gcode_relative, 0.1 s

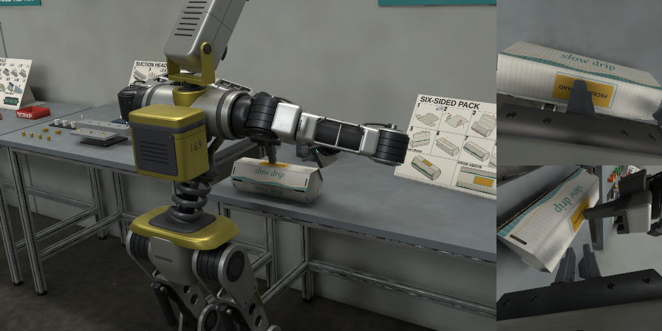R 424 -115 955, 37 81 -47, -1 50 86, 15. L 432 10 922, 26 1 -97, 2 -100 0, 0. Base. Camera -1103 -961 1545, 77 54 -33, 55 -83 -6

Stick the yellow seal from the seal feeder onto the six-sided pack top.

T1 G91 G1 X0.0 Y-11.0 Z9.0 A0.0 B0.0 C0.0 S36.0
T2 G91 G1 X0.5 Y-8.6 Z-0.5
